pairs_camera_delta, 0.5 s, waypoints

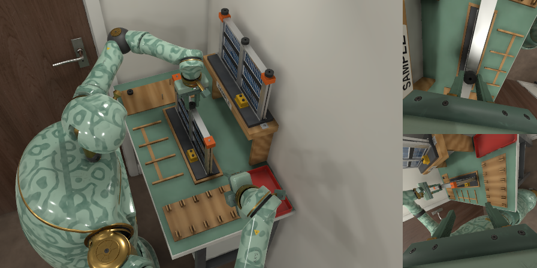R 82 146 1070, -25 -8 96, 26 95 15, 69. L -35 -108 1411, -1 61 79, -93 28 -23, 27. Base. Camera 1259, 1 -61 -79

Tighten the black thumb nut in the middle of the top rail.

R: position x=+0 y=+1 z=+0 rotation rx=+0.1 ry=+0.0 rz=+0.0 | L: position x=+3 y=+0 z=-3 rotation rx=-0.4 ry=+37.8 rz=+48.6 grip=-27 | base forward=+0 left=+0 turn_left=+0.0
